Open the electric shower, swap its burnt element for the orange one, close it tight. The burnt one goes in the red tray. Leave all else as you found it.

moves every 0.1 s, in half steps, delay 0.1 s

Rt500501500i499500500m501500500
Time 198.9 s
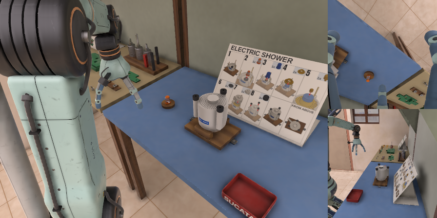C536 R454597404500600500422500563142t500418647i571541647m429541647e458516320

R502500501500506500500t500512500i490494500m510494500
R504500501500516500500
R510500503500534500500t500510499i491495499m509495499
R515500507500556500500t500506499i491495499m509495499
R522500511500572500500t500505500i490495500m510495500
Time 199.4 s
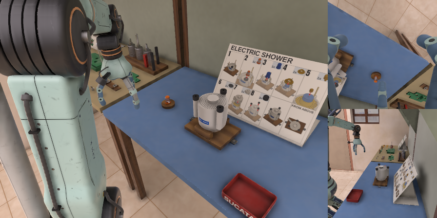C536 R455597404500600500436500577120t500432647i559534647m441534647e458516320

R530500511500580500500t500505500i490494500m510494500
R535500514500584500500t500506500i489494500m511494500
R542500519500584500500t500508500i490494500m510494500
R548502521501584498500t500509500i490494500m510494500
R550502521501584498500t500509500i490494500m510494500
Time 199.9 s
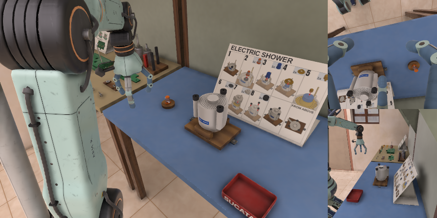C536 R465597408499600500508500600089t500442646i543525647m457525647e458516324

R550500521500586500500t500509500i490494500m510494500
R552500522500584500500t500508500i496497500m504497500
R552500522501582498500t500512500i496497500m504497500
R550500521501584498500t500512500
R550500521500586500500t500505499i491495498m509495498
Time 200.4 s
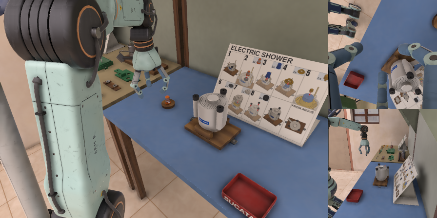C536 R479597414499600500578500562063t500458647i533519647m467519647e460518331

R550500521498582499500t500517495i474486490m525486490
R552500522500584497500t500507499i492496498m507496498
R549502522501584498500t500499502i508505503m492505503
R549502522501584498500t500493503
R552500522501584498500
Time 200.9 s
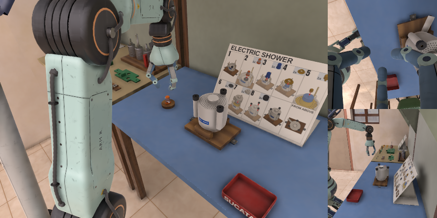C536 R493597420500600500599500486045t500467646i525514645m475514645e463521339

R552504522500584500500
R550508521500584500500
R550514521501584498500
R549520519501586498500
R540522517501584498500
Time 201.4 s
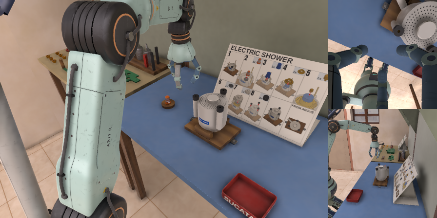C536 R507599425499600500558500419055t500464647i530518647m469518647e469525348

R534522515498584499500
R528518513500580500500
R525512510501574498500
R516506505501558498500
R509502505500538500500
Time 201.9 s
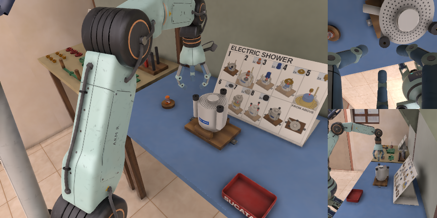C536 R516604429500600500487500401055t500464647i530518647m469518647e474530354

R505500504500522500500
hold
hold
R501502498t500502500i499499500m501499500
R503514497t500505500i495497500m505497500
